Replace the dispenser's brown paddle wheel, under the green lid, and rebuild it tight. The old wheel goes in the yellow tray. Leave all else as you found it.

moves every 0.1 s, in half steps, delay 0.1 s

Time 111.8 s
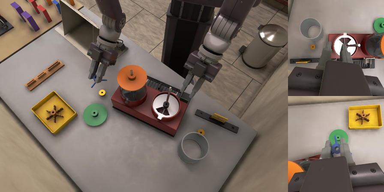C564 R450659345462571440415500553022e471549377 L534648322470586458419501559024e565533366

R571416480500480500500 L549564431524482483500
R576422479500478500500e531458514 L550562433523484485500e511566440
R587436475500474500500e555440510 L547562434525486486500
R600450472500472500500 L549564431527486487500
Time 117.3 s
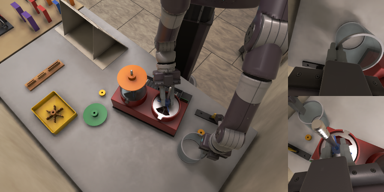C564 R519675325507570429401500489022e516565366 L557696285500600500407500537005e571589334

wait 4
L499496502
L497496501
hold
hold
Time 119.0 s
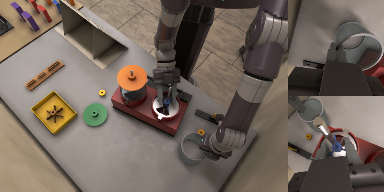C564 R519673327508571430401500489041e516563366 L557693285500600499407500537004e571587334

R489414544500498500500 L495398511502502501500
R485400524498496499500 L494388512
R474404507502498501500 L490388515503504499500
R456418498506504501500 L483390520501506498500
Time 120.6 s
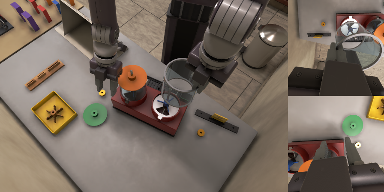C564 R460660331488594469407501537044e476540370 L532618315500600499423500564004e564521363

R444596500521514490500 L486586518500506500500
R445598501522512489500 L497602505
R452596502521510490500 L501606503
R459596501518510491500 L501606503
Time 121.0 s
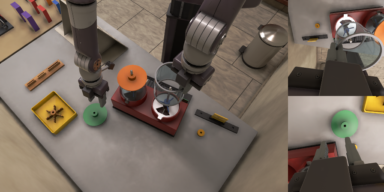C564 R448682330493599486412501547044e466562365 L528635320501600500427501569004e558529360

R468584501515508492500 L503592504
R479564502513506493500 L504568502
R489538503 L504540502
R498512504502500501500 L503514504
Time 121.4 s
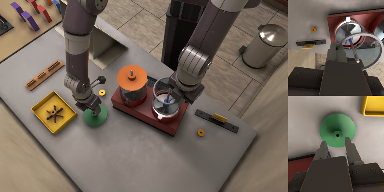C564 R440700330500600499415501552044e461585365 L528655320501600500427501569004e553542355

hold
hold
L502498501502500501500
hold
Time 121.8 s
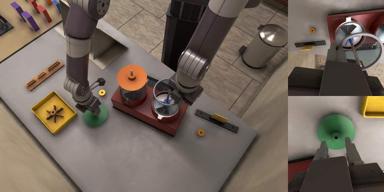C564 R440702331500600500415500552044e461588366 L528657320500600499427501569004e553544354

hold
hold
hold
R504498502 L505498503
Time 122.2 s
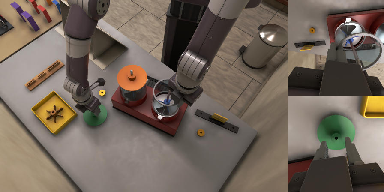C564 R439702330500600500415500552044e461588366 L528658320500600500427500569004e553544354

L505498503
hold
R504496502
hold
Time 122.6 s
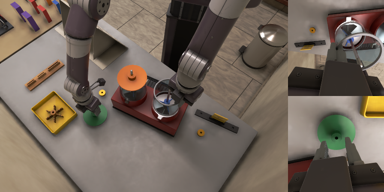C564 R440702330500600500415500552044e461588366 L528658320500600500427500569004e553544354

hold
L504500502
L505502503
L505502503
L504502502
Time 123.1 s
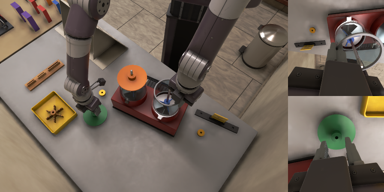C564 R440702331500600500415500552044e461588366 L528658320500600500427500569004e553544354

L504502502
L504504502
L501506503
L501508503
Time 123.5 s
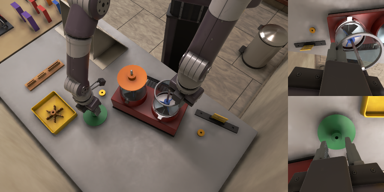C564 R440702331500600500415500552044e461588366 L529659320500600500427500569004e553545354

L502508501
L504506502
hold
hold
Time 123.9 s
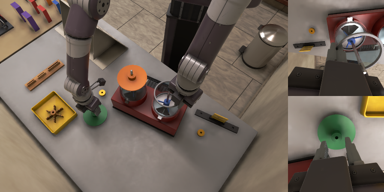C564 R440702331500600500415500552044e461588366 L528661320500600500427500569004e553547353

hold
R499508502
R497522501
R497534501
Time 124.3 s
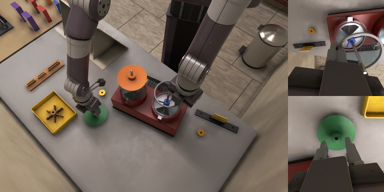C564 R439704331500600500415500552044e461589366 L529662320500600500427500569004e553547353

R498540499
R502532501500502500500
R504518502 L502500501
R502506501 L504502502
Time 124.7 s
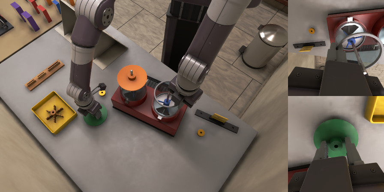C564 R439711330500600500415500553044e462599368 L528662320500600500427500569004e553547353

R501500503498500499475 L504506502
L501508503
L501506503
L502502501
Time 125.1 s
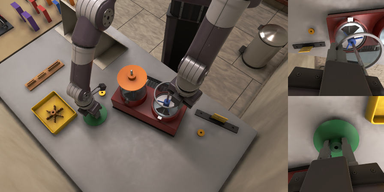C564 R439712330501600500415501553029e462601368 L528663320500600500427500569004e552548353

hold
hold
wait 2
L504502502500500500520
hold
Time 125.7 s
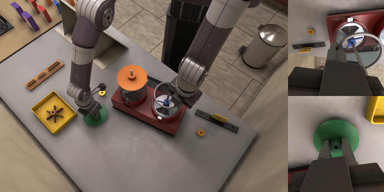C564 R439712330501600500415501553029e462601368 L528664320500600500428500569004e552548352

L502500501
hold
R504490502 L503488504
R504476502 L503472504
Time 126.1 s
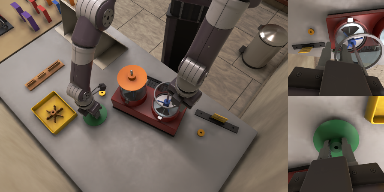C564 R439712330501600500415501553029e462601368 L528664320500600500428500569024e552549352

R504450502 L506452501500502500520
R506422501502498501500 L513436502500504500500
R511404501502498501500 L526444502500512500500
R514396503500498500500 L546474501500522500500
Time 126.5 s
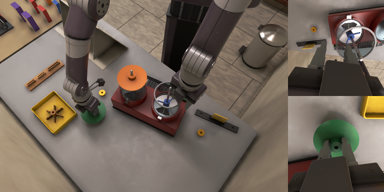C564 R439699330500600500415500552029e461588366 L530653320500600500430500571044e555541355

R519392503501496498500 L558500501500528500500
R524394501503494499500 L563520501500532500500
R532398499503494499500 L560532502500536500500
R541400499501492498500 L555538502498536499500
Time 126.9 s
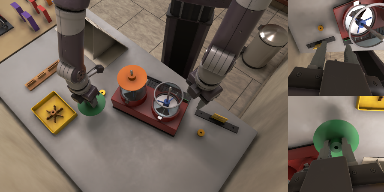C564 R443677330500600499413500549029e463564365 L542654320499600500447499585044e561538354

R549402501501490498500 L554542501498534499500
R551402501503488499500 L553544502498534499500
R555408502503486499500 L551544501498536499500
R563414501501486498500 L553546502500536500500
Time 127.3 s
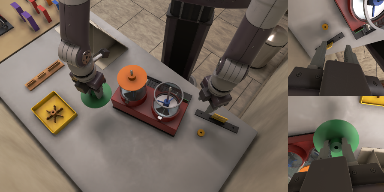C564 R454656330500600500409500542029e470544367 L554664320499600500472500596044e566543350

R572422499500484500500 L554546501500534500500
R583432500501480498500 L554546501498534499500
R590442499501476498500 L554546501498536499500
R596454497501474498500 L554546501498536499500
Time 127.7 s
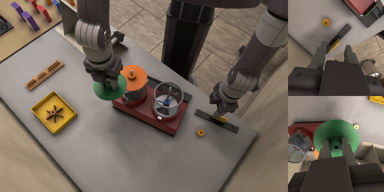C564 R470640329500600499404500529029e481529371 L565675320499600501499499600044e572551345

R601468500501472498500 L554546501498534499500
R604482499501472498500 L554546501498534499500
R606492500501472498500 L553548502498534499500
R606496499501470498500 L553546502498534499500
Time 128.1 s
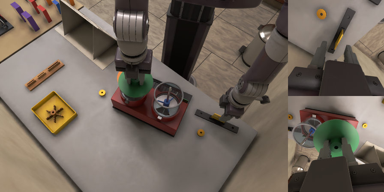C564 R492634329500600500400500509029e495523373 L577686320499600500526500597044e579560341

R604504499501470498500 L546540501498530499500
R597512500501472498500 L533528501498520499500
R577518499498478499500 L517514502500512500500
R546520501498488499500 L506504501
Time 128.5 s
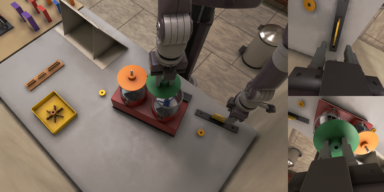C564 R514636328499600500401499487029e507525372 L586694320499600500544500590044e587568339

R521516502499494497500
R507508504
R501500503
hold
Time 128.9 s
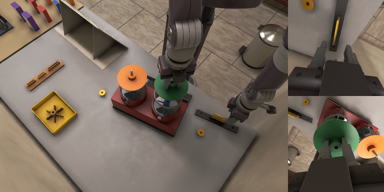C564 R519639328500600500401500483029e511527371 L586694320499600500545500589044e587569339

hold
hold
hold
R496500503 L495498502
hold
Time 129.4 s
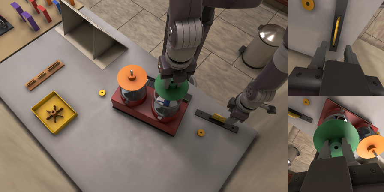C564 R519639328500600500401500483029e511527371 L586694320499600500545500589044e587569339

R496498503
hold
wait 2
R501500503
R501504503
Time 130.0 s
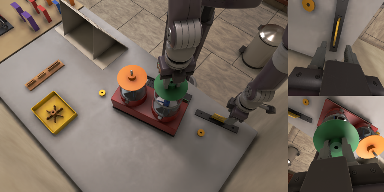C564 R518639328500600500401500483029e511527371 L586694320499600500545500589044e587569339

R499508502
R498514504
R498520504497500501500
R498522504496500500500
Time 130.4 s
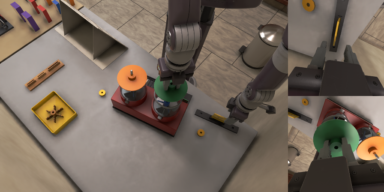C564 R518642328500600500401500483029e511529370 L586694320499600500545500589044e587569339

R499520506496500500500
R499514506
R498510504
hold
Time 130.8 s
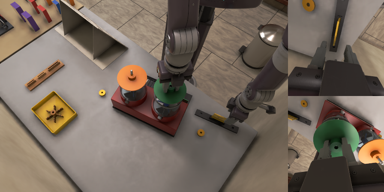C564 R519647328500600497401500483029e512531369 L586694320499600500545500589044e587569339

hold
hold
hold
L493506505
L486522509
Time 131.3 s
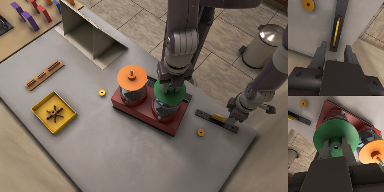C564 R519647328500600497401500483029e512532368 L586694320499600500545500589044e587569339

L486546509499500497500
R498500504 L489566508
R498504504 L493572505
R498510504503500499500 L496568503
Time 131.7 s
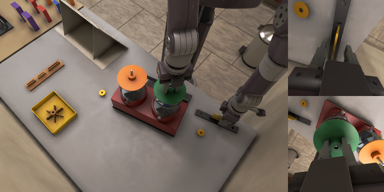C564 R519647328500600497401500483029e512532368 L583706322501600501545499589044e584579338

R499520502e500510491 L499548502e503554513
R499526502502500501500e502524483 L499524502
R499526502502500501500 L499508502
R498522504 L499500502499500502475
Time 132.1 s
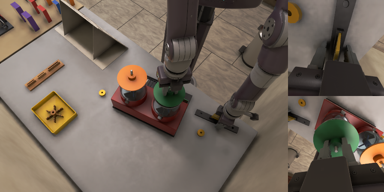C564 R519653328500600500401500483029e512536366 L583716322500600501545499589044e584591340

R499514502
R499508502
hold
R498502504
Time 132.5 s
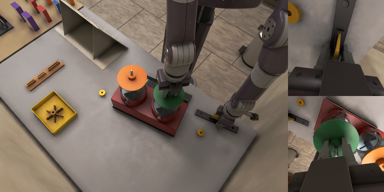C564 R519655328500600500401500483029e512539364 L583716322500600500545500589029e585591340

hold
hold
R498502504500500500515
hold
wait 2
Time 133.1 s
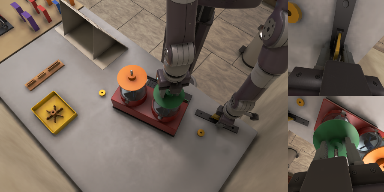C564 R519656328500600500401500483044e512539364 L583716322500600500545500589029e585591340

R498488504 L499490502
R498470504 L499476502
R495446504500498500495 L496454503500498500500
R487426507 L493426505501496498500
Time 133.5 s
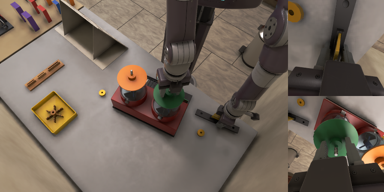C564 R518653328500600500401500483044e512537365 L583714321500600500545500589029e585589340

R467426517500496500500 L486406506501494498500
R439446527500492500500 L480396508500490500500
R419472535500490500500 L476396508500490500500
R406488539502490501500 L472396506503490499500
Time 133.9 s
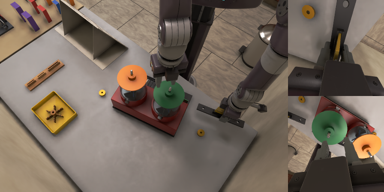C564 R511639331500600500402500480039e507525372 L581695322500600499541501591029e582570341

R402498542502490501500 L469398509503490499500
R400500541500492500500 L466398509502492501500
R402502542499492502500 L461400509502494501500
R404508543501494503500 L459402510502494501500
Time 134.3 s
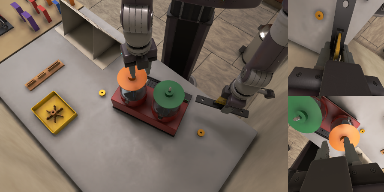C564 R490638339501600500404501473039e494521376 L574672323500600499534501594029e579549347

R410524539501494503500 L453406512
R415544538500490500500 L444412512
R424560533500486500500 L432426514502504501500
R432574528499484502500 L419434517502506501500
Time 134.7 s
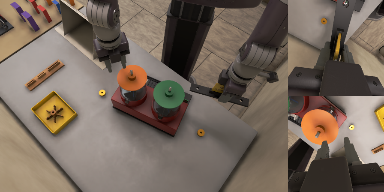C564 R470643348501600500406501467039e481524378 L564652325500600499532501595029e574532356

R443582523499482502500 L412448518502508501500
R456592520499476502500 L405458519502510501500
R467598517499472502500 L401470521502510501500
R472600515499472502500 L399480522502510501500
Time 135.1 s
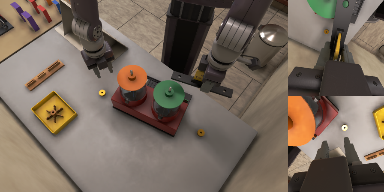C564 R457662353501600500412501453039e469539374 L545640329501600500538500593029e565526363

R472600515498472504500 L397486521501510503500
R473602513498470504500 L394490522501508503500
R473600513499472502500 L400498520501506503500
R475596514499472502500 L407510520
